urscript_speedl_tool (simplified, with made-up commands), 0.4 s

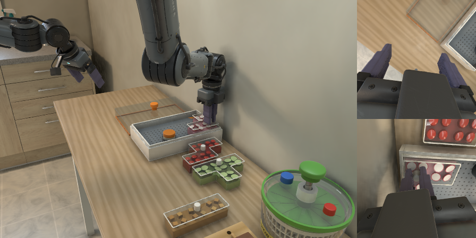R 116 488 979, 0 100 -1, -74 -1 -67, 15. L -315 350 1008, 27 87 42, 84 0 -54, 94. Base. Camera 575, 0 45 90, 100 0 0

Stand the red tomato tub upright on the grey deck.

right: speedl(in_tool([0.000, 0.000, 0.000, 0.00, 0.00, 0.00]), a=5)
right: rq_move(174)
left: speedl(in_tool([0.000, 0.000, 0.000, 0.00, 0.00, 0.00]), a=5)
left: rq_move(0)
set_base([0.000, 0.000, 0.000])
